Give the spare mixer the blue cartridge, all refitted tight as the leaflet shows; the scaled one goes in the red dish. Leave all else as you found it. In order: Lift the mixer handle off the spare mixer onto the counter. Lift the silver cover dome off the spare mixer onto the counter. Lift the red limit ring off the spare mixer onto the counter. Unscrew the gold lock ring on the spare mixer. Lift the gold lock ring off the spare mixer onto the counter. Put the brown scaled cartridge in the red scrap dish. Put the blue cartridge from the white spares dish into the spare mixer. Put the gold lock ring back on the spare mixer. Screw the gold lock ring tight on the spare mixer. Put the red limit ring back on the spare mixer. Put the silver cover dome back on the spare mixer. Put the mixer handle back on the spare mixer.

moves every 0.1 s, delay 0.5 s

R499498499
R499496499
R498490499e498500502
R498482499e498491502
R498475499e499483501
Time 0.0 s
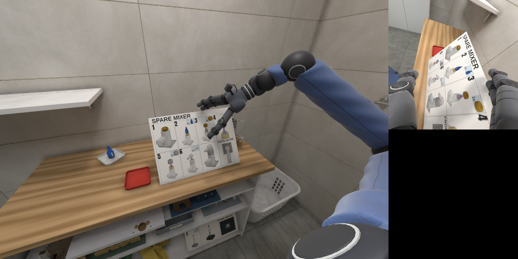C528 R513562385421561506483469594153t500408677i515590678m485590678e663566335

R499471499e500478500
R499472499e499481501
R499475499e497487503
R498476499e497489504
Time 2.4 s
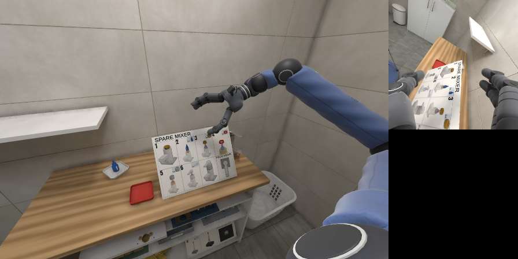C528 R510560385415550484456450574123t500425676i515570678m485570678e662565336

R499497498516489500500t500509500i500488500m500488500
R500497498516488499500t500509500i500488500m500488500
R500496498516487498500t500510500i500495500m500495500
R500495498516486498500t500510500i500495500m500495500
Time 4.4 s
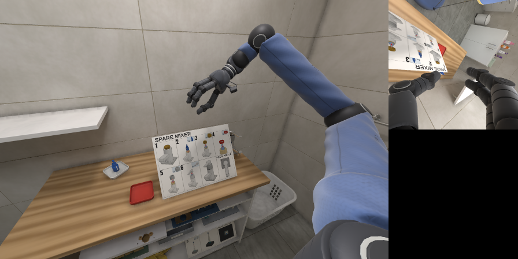C528 R502548388432566468466432435057t500460677i515539678m485539678e637548363

R495502507519481501500e494473499
R496503508520481501500e493474499
R497505508521480500500e493474498
R498507509522478500500e492472497
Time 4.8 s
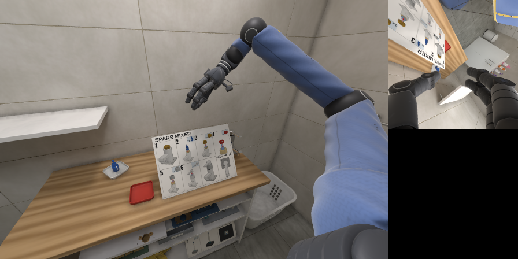C528 R500548391436570468486448416057t500460677i515539678m485539678e634540364

R499508510523477499500e491470496
R501510512524475497500e490469496
R502512513526472495500e488468496
R504513515526470493500e487467495
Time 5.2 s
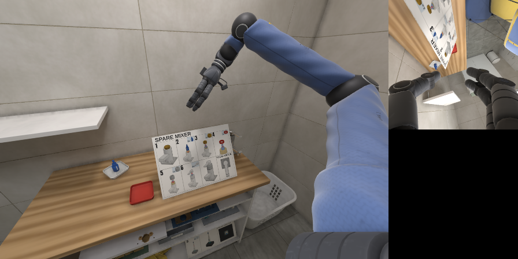C528 R498550395444578472518478404057t500460677i515539678m485539678e630525364

R505514515526469492500e486470495
R504513516525469491500e486475497
R502512516524469490500e486479498
R498510516523469490500e485470493
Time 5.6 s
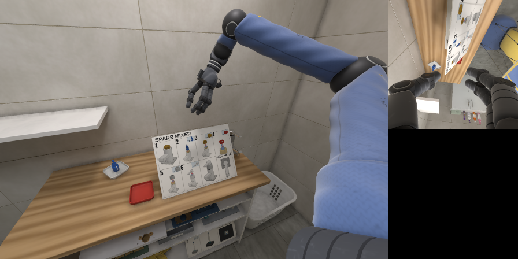C528 R499556402456588481554509416057t500460677i515539678m485539678e625512362

R496510515522469489500e484458485
R495509514521470488500e483462486
R494509513519471489500e485478494
R493510511517474489500
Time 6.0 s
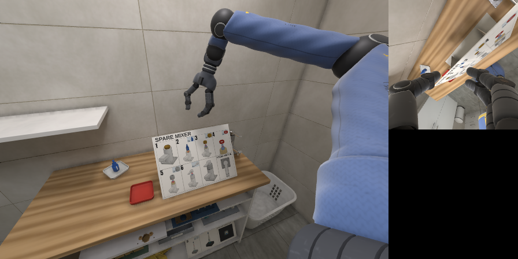C528 R501561409470595495584524451057t500460677i515539678m485539678e621502361

R493511508514479491500
R493512504510484493500
R494511501507490495500
R496506500504495498500
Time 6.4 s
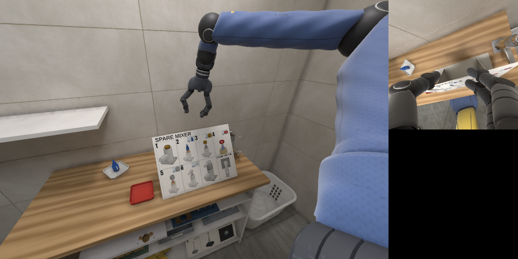C528 R500567418484597516599515508057t500460677i515539678m485539678e612484356

hold
R500499498
hold
hold
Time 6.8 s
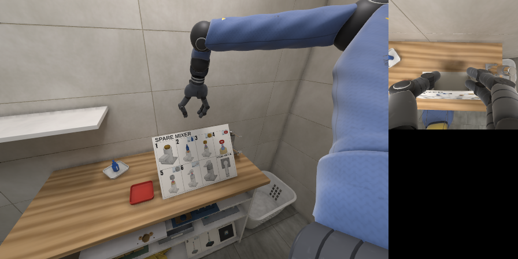C528 R498572421489596527595502532057t500460677i515539678m485539678e608482356

hold
hold
R499498498
R499497497
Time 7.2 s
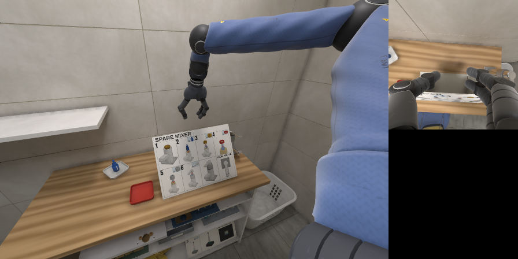C528 R498573421489595529594500535057t500460677i515539678m485539678e608483357

R499497497
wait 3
B499496500
B498489500
B497482501
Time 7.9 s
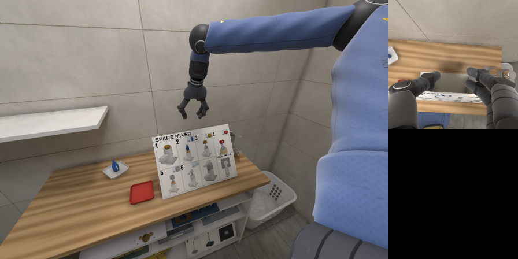C528 R498573420489595529594500535057t500460677i515539678m485539678e608483357

B496475501
B495468501
B494462501
R499498498 B493457501
B493454501
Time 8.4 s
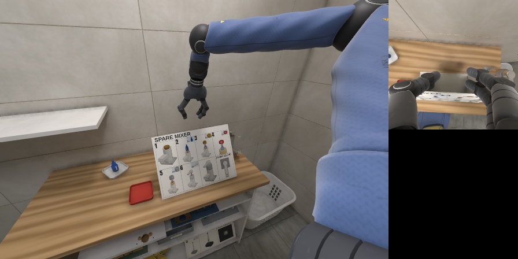C528 R498573421489595529594500535057t500460677i515539678m485539678e610483357

B493453501
B492452501
B492452501
B493454501
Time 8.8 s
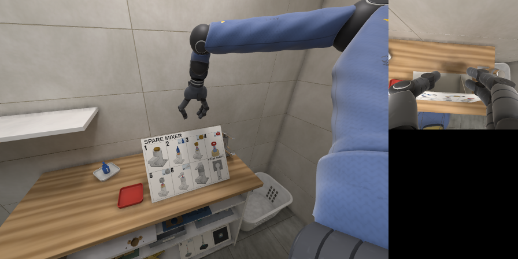C528 R498573421489595529594500535057t500460677i515539678m485539678e611483358

B493457501
B494462501
B495467500
B496473500
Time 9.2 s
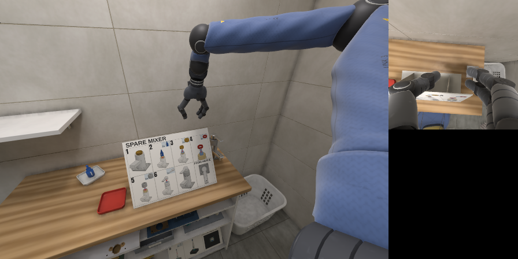C528 R498573420489595529594500535057t500460677i515539678m485539678e610483357

B497481501
B498489500
hold
hold
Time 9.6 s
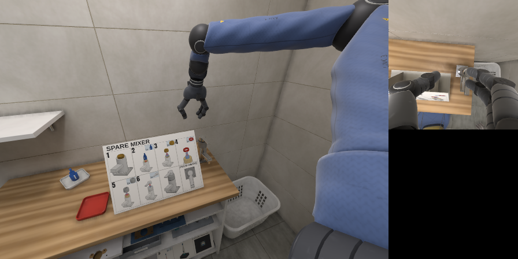C528 R497573420489595529594501535057t500460677i515539678m485539678e607482356

hold
hold
R505512501
R507526502
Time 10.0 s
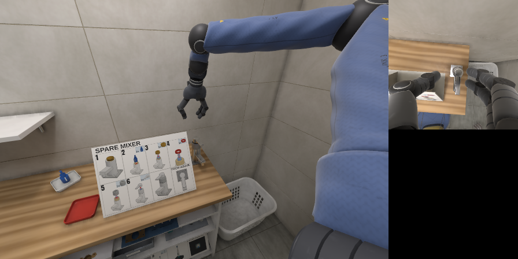C528 R497573420489595529594501535057t500460677i515539678m485539678e607482356

R509537504500501500500
R509542504e507521510
R507539502501501500500
R505532500501501500500
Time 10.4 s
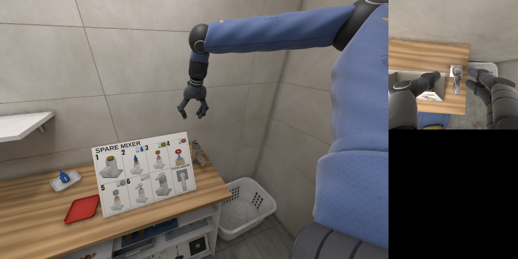C528 R498573420489595529594500535057t500460677i515539678m485539678e608483357

R503521499
R501513499
R499506499
R499503499
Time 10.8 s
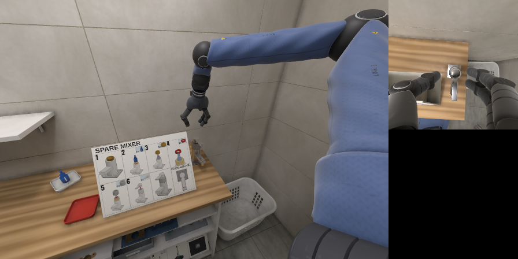C528 R501588422490595528594500534057t500460677i515539678m485539678e610490360

hold
R500499498
hold
hold
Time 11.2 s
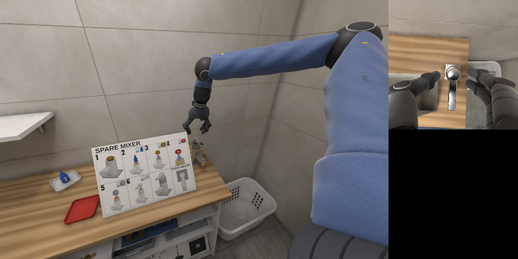C528 R503599423490595529594500533057t500460677i515539678m485539678e611495363

R500504499
R500511499500501500500e502514506
R501517499e504523510
R501519499500501500500t500504500i500496500m500496500
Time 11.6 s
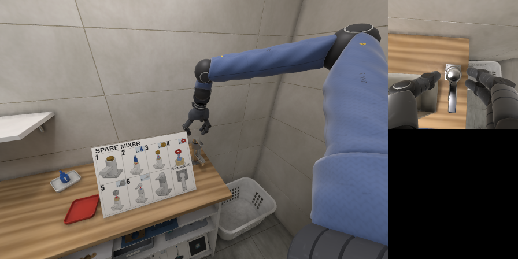C528 R503600423490595529594500533057t500460677i515539678m485539678e611496363

R500516499i500498500m500498500
R499510498t500512498i500491499m500491499
R499504498t500503500i500498500m500498500
R500502499t500511497i500491498m500491498
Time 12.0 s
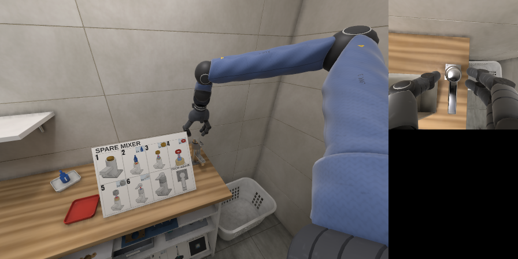C528 R503604423490595529595500532057t500460677i515539678m485539678e612500366

Rt500496501i500501501m500501501
hold
Rt500497501i500498501m500498501
Rt500499500i500488500m500488500
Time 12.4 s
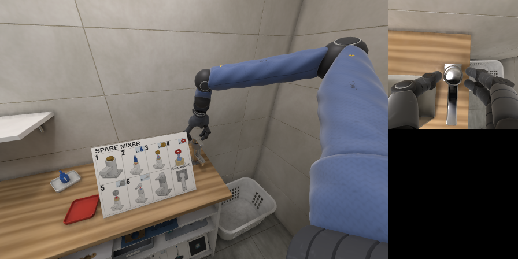C528 R503610423490595529595500532049t500465676i515536678m485536678e612503367

hold
Ri500497500m500497500
Rt500508498i500498498m500498498
Rt500517496i500492496m500491496
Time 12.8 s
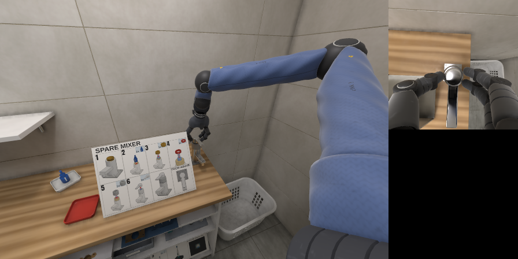C528 R503611423490595529595500532045t500466676i515533678m485533678e612504367

Rt500525492i500484494m500483494
Rt500524491i500482493m500481493
Rt500525491i500480493m500479493
R500496498
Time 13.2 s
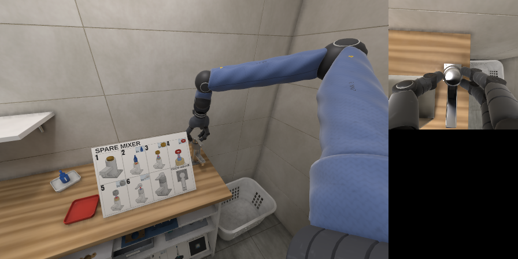C528 R503611423490595529595500532037t500466676i515525679m485525679e612504367

R500494498
R500492498
R499490498
R499493498
R499494499
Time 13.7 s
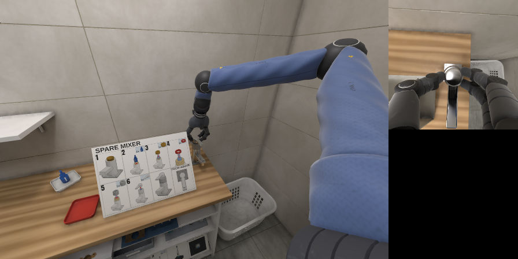C528 R503611423490595529595500532032t500471675i515525677m485525677e612504367

R500494499
R500491499
R500486498
R500478497
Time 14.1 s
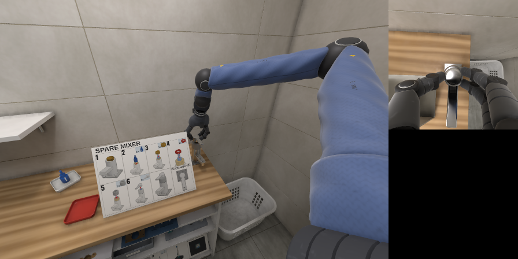C528 R503609423490595529595500532032t500471675i515524677m485525678e612503367

R502467493500499500500e505489491
R504460486500498500500e510487487
R509467471500496500500e519494484
R514483458499494499500e525504485
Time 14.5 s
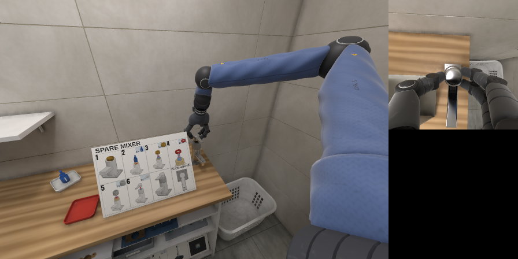C528 R503605423490595529595500532032t500471675i515524677m485525678e612502366

R516502454499492499500e529514487
R516517456499491499500e529520490
R515530459499490499500e528526493
R512536463499490499500e524530497
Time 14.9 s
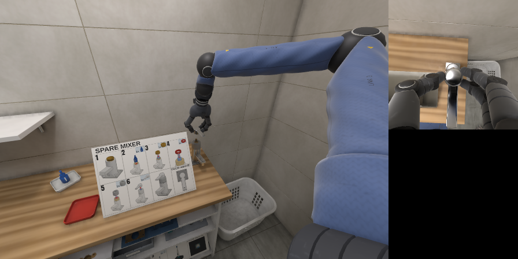C528 R506592417489595529594500535032t500471675i515524677m485525678e618497360

R510540468499490499500e522531498
R509543473499489500500e521532497
R508546477499489500500e520533498
R507548481499491500500e514533501
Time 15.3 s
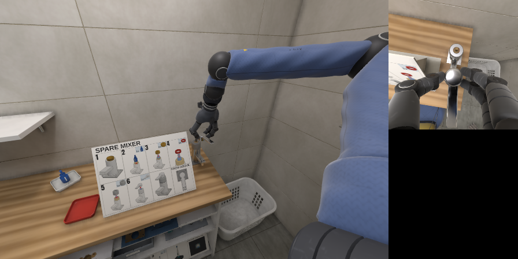C528 R512598398486595527588500547032t500471675i515524677m485525678e629504356

R504549486499492500500e509531503
R503549489499493500500e507528503
R502542493500495500500e505524503
R501534496500497500500
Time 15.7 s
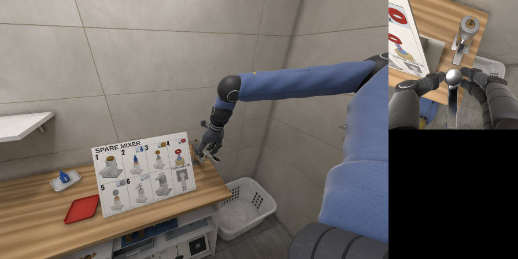C528 R516617387482595524580500560032t500471675i515524677m485525678e636516355

R500524498e505521503
R500516499e507522501
R500510499e507520500
R500506498e506516499
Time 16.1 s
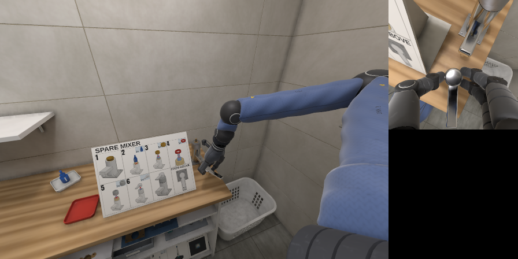C528 R518638382480596521573500568032t500471675i515524677m485525678e637526358

R499502499e505514499
R499501499
hold
hold
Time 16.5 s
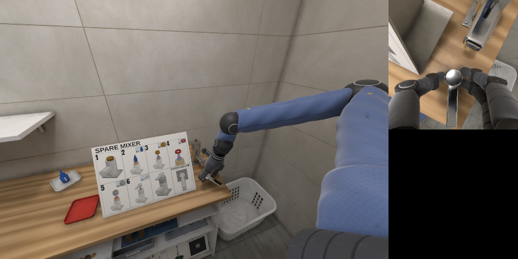C528 R518647382480596521573500569032t500471675i515524677m485525678e637533360

R499502498t500513496i500490497m500490497
R499503498t500501500i500499500m500499500e507512497
R500502499t500499500i500501500m500501500e509516496
R500501499t500498500i500503500m500503501e508513496
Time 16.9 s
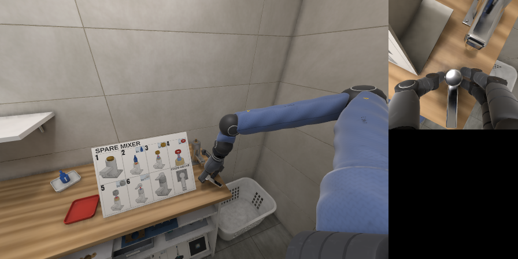C528 R518648382480596521573500569032t500471675i515524677m485525677e638536361

R500500498500500501500t500497500i500504500m500505501
R499497498t500493500i500511500m500512501
R500492499t500491500m500515501
R500487499t500495500m500513501
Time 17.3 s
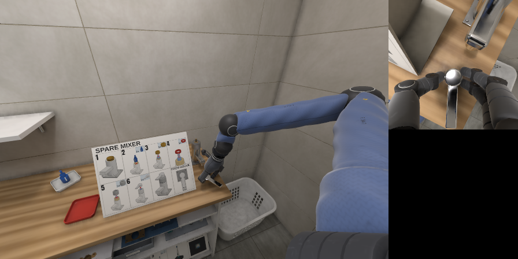C528 R518648382481596521573499569034t500469676i515525677m485525677e638538361

R500481498m500504501
R499474498t500496500i500506500m500504500
R498465500500501500500t500492500i500510500m500507500
R497457503500502500500i500509501e501485495
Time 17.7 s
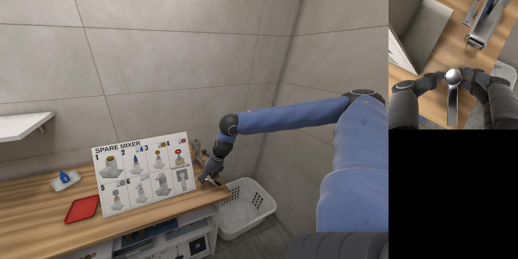C528 R518647382480596521573500569050t500462676i515534678m485534677e639539360

R497452507500503500500e500481495
R496450510500505500500
R494450514500506500500i500501500
R492452517501507500500
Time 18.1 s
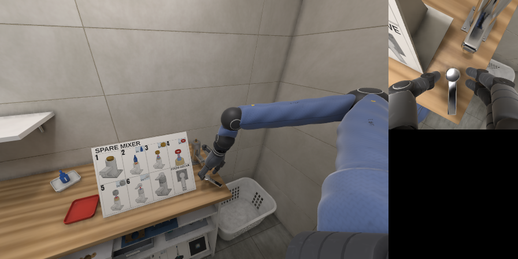C528 R518636382479595521573500568062t500457676i515540677m485542678e640537358

R491454521501509500500e487476503
R490455523501509500500e484475504
R488457527501509500500e483476505
R487461530501509500500e481472504
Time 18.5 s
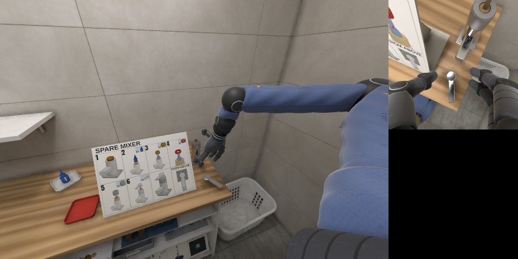C528 R516616387480595523577501564072t500452676i515546678m485546678e639528357

R486468534502510500500e478461500
R485475538502510500500e475461500
R485493539502509500500e477478506
R486514537502507501500e479498513
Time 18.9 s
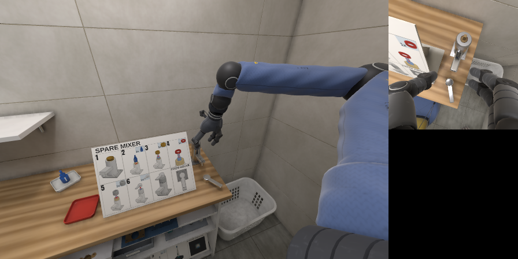C528 R512597398483595526585501553072t500452676i515546678m485546678e632517359

R490533527502506501500
R494543516502506500500
R497541506502504500500
R499534501502502501500
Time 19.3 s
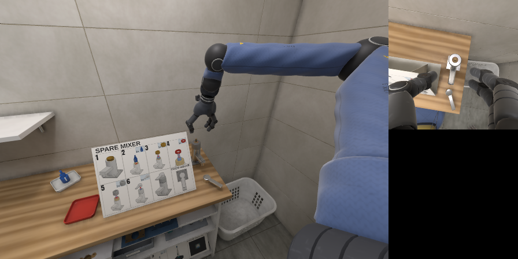C528 R506588414487595529591500540072t500452676i515546678m485546678e621502361

R500523498501501501500
R501514497
R499507498
R499504498
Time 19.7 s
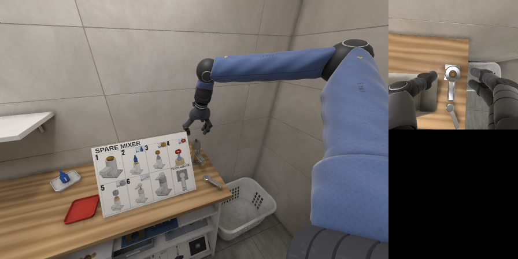C528 R503604423490594531595499533072t500452676i515546678m485546678e614506367

hold
hold
hold
hold
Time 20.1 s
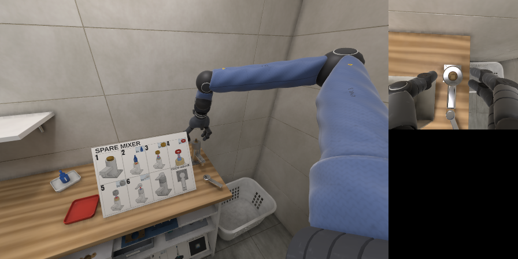C528 R503612423489594532595500532072t500452676i515546678m485546678e614510369

R499507499
R499514499t500504501i500496500m500496500
R500516499t500502500i500498500m500498500
R500512499t500506500i500495500m500495500
R500508499t500501500i500499500m500499500
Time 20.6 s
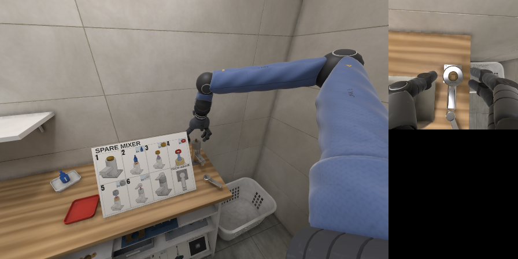C528 R503612423489594532595500532072t500452676i515546678m485546678e615511369

R499503498t500505500i500496500m500496500
R499500498t500500501i500499500m500499500
Rm500499500
Rt500504500i500496500m500496500
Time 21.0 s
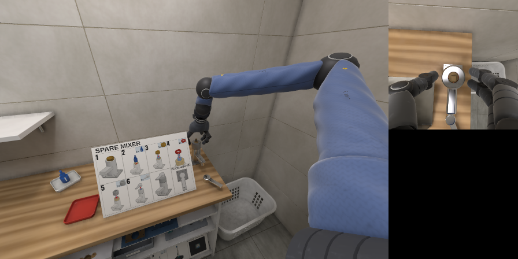C528 R503619423489594532595500532067t500455676i515544678m485544678e614514370

Rt500507500i500489500m500489500
Rt500502500i500498500m500499500
Rt500506499i500496499m500496499
Rt500502500m500499500
Rt500506499i500494499m500495499
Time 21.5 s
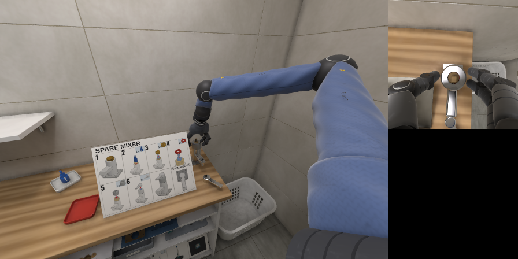C528 R503620423489594532595500532062t500457677i515542678m485542678e614514371

Rt500508498i500492499m500492499
Rt500511497i500491498m500491498
Ri500492499
R500495499
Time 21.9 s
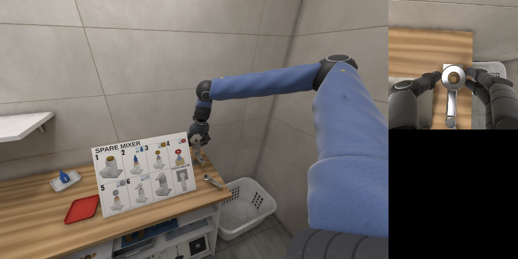C528 R503620423489594532595500532052t500463677i515536678m485537678e614514370

R500489499
R500481498
R500473498
R500465498
